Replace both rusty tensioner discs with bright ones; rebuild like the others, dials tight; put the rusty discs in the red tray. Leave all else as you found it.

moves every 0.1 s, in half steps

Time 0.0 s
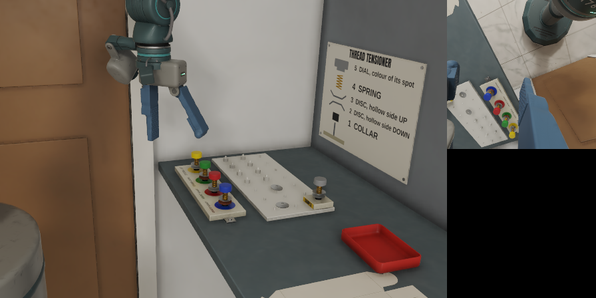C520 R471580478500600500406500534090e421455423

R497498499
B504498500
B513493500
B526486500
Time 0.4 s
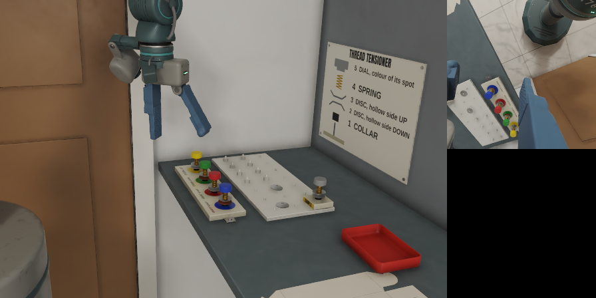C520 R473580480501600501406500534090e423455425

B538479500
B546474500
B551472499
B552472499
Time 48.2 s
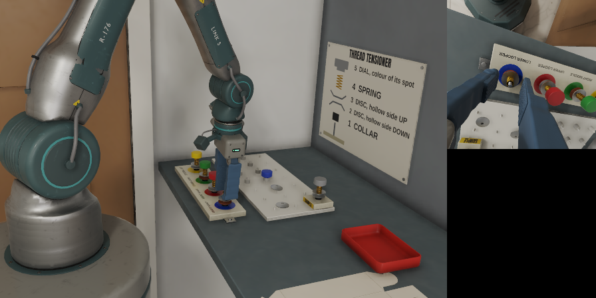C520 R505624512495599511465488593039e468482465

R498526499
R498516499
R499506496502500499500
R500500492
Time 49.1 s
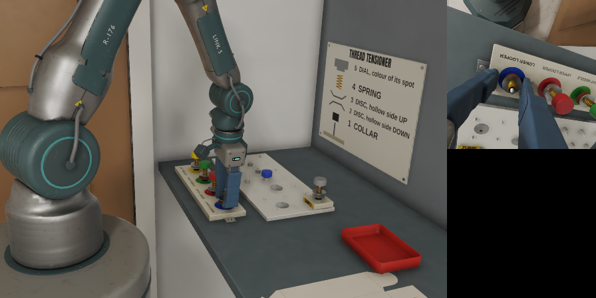C520 R506628511496599512465487593039e471484467

hold
hold
hold
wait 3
R498494499
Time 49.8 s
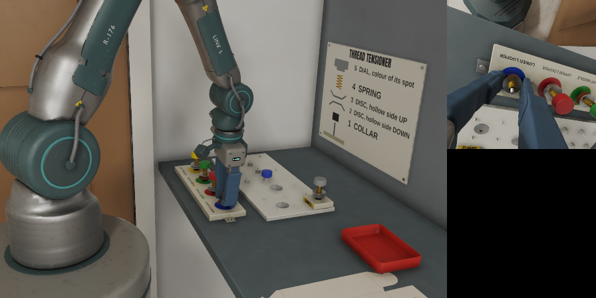C520 R506628511496599512465487593030e471484467

R498492499
R498486499
R499480498
R499474498
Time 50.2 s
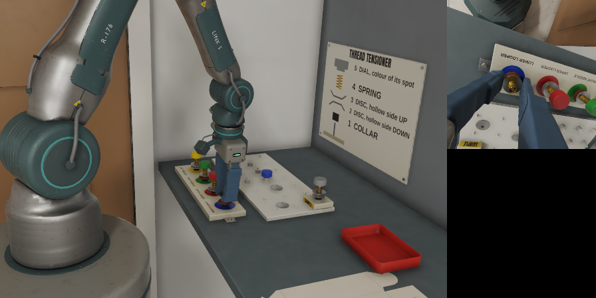C520 R506625511496599512465487593030e470483465

R496472499
R496470499
R498472499
R498476499
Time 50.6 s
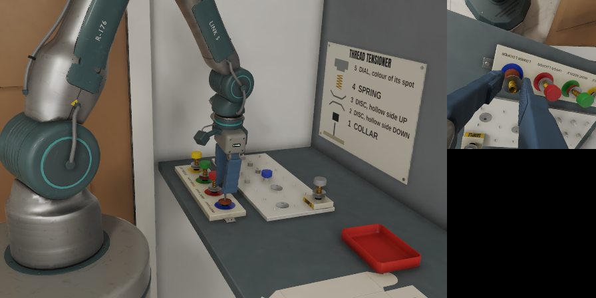C520 R506619511496599512465487593030e466480462

R498484499
R498490499
hold
hold
hold
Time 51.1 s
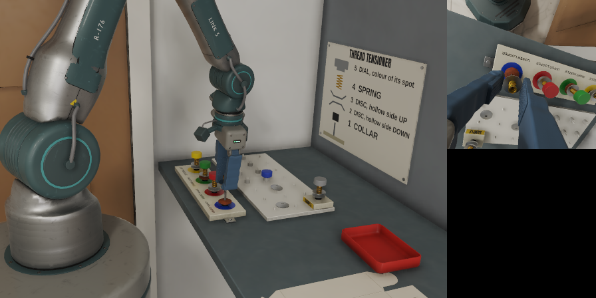C520 R506618511496599512465487593030e465479461

R499494502
R502488509
R510484525
R516482542
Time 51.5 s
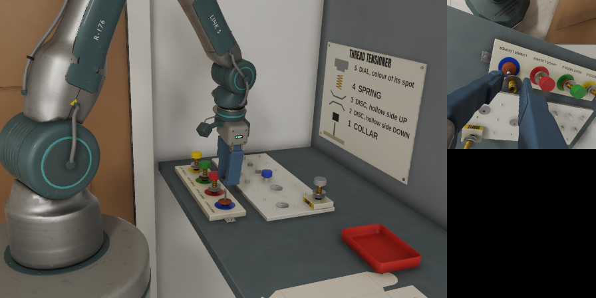C520 R507616515496599512465487593030e465480462

R520486555
R524494563
R526504565
R526510565
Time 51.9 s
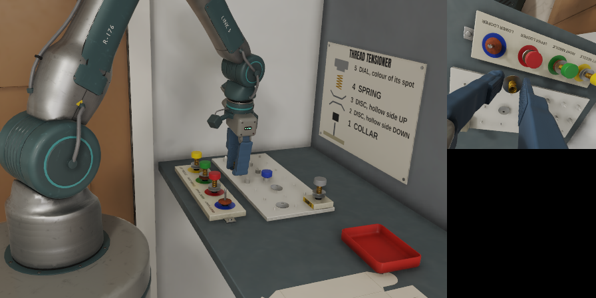C520 R513616529496599511465488593030e469484469

R526516563
R524522563
R523526560
R522526556
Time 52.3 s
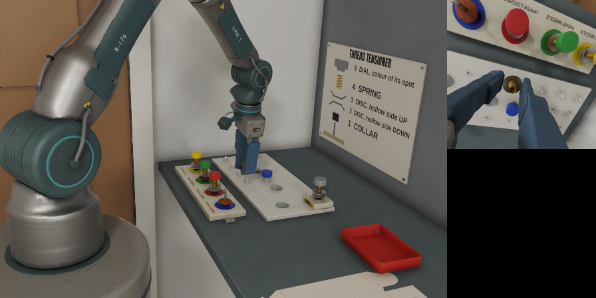C520 R518621542495599511465488593030e475492479

R517526542
R511526528
R503520513
R499510504
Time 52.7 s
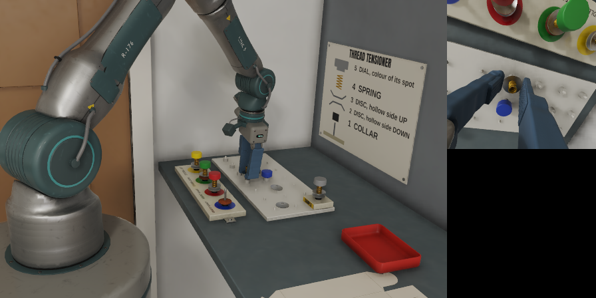C520 R521627548496599512465487593030e478498485

R498502499
hold
hold
hold
R499502498
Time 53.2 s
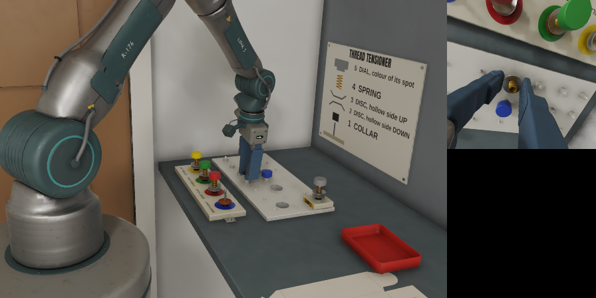C520 R521627548496599512465487593030e479498485

R499506498
R498508499502500501500
R498508499
hold
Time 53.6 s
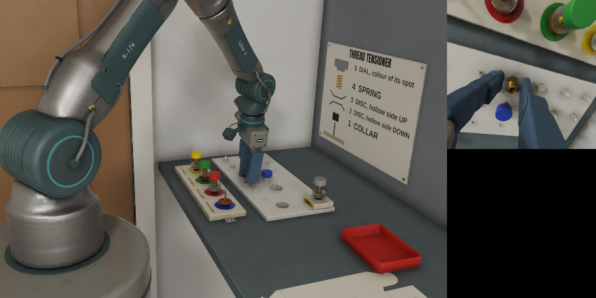C520 R521629548495599513465486593030e479499486

hold
hold
R498500499
R498502499500500500510
hold
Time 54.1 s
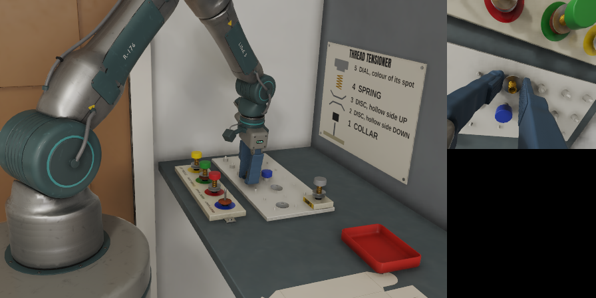C520 R521630548495599513465487593030e480499486

R498500499500500500508
hold
hold
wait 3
R496496501
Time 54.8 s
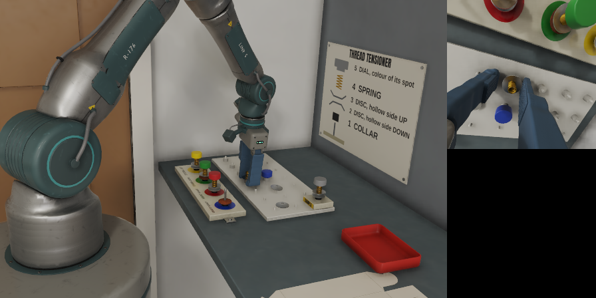C520 R521630548495599513465487593038e480500486

R495494505
R497488505
R498478501
R497460497
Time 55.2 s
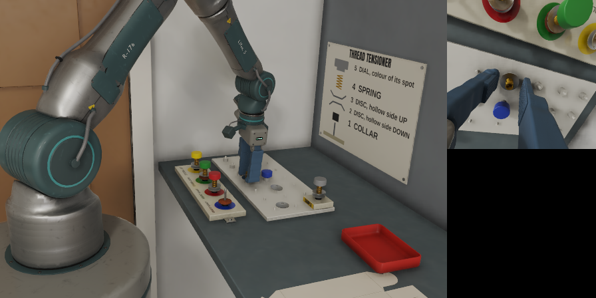C520 R520627549495599513465487593038e479499486

R496446493
R489446478
R482454460
R473468437
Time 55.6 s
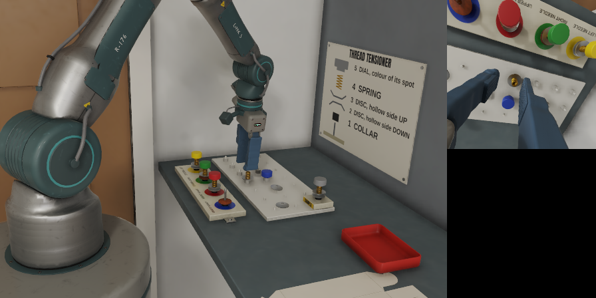C520 R518617543495599513465486593038e475492480

R466480419498500499500
R460488411
R458492408
R462498411
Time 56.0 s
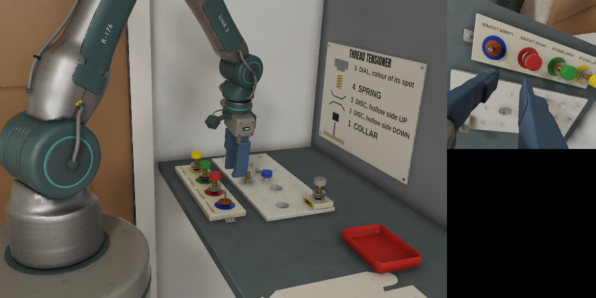C520 R510615524496599513465487593038e468483468

R466506418
R473516437
R482522460
R491520481
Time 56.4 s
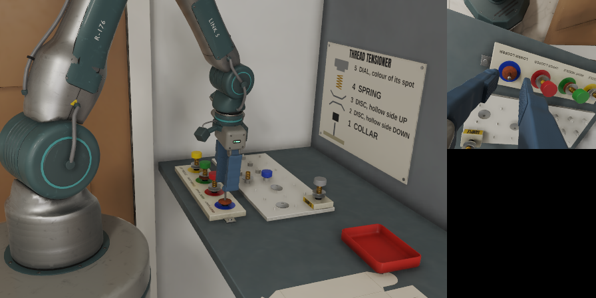C520 R505619512496599512466487593038e466480462

R495514495
R496506499
hold
hold
hold
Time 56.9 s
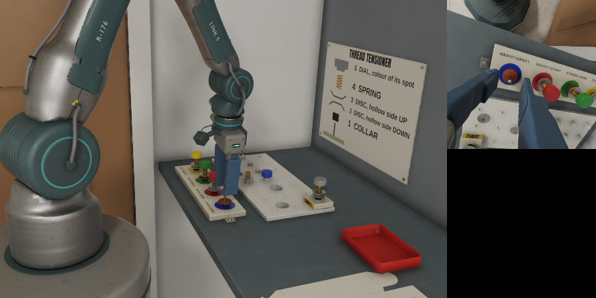C520 R505620512496599512466487593038e467481463

R500502500
R501508498
R499518498
R496526499
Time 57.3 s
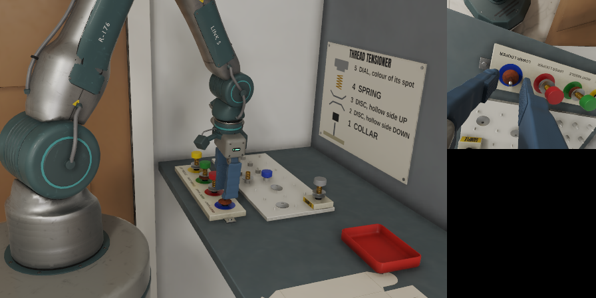C520 R505624512496599512465487593038e468481464

R496530499
R498528499
R499522498
R499512498
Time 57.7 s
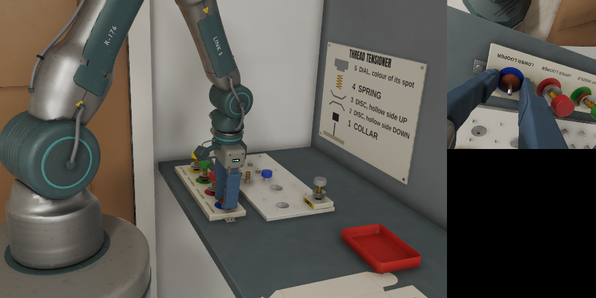C520 R505630512496599512465487593038e472484468

R499504496
R500500494
R500498494
hold
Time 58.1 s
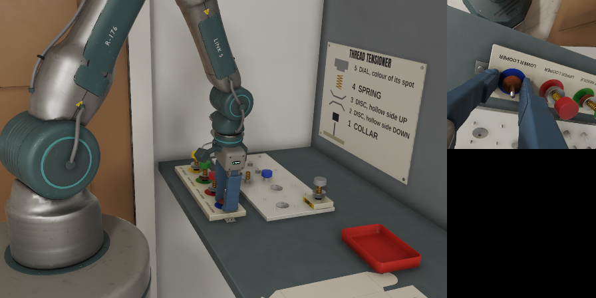C520 R506630511496599512465487593038e472485468

hold
R498498499498500499487
hold
hold
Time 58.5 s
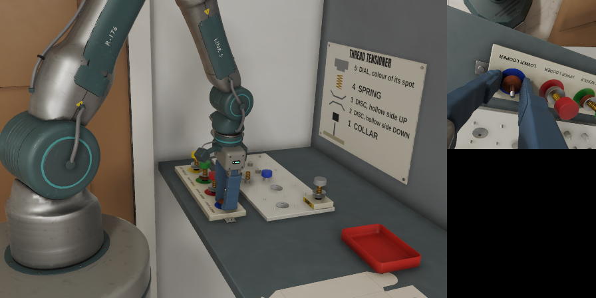C520 R506630511496599511465488593031e472485468

hold
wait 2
R498496499
R498492499
R499488498
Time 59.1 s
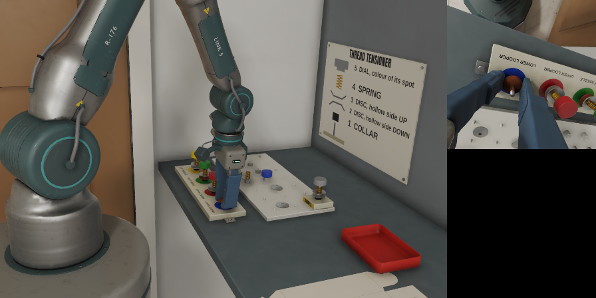C520 R506629511496599511465488593030e472485468

R499480498
R496472499
R498466499
R498464499
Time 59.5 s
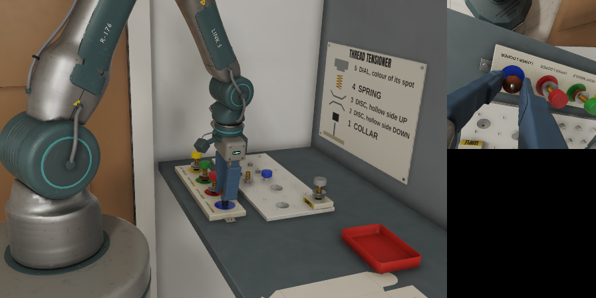C520 R506624511496599511465488593030e469482465

R498466499
R498470499
R498478499
R499484498
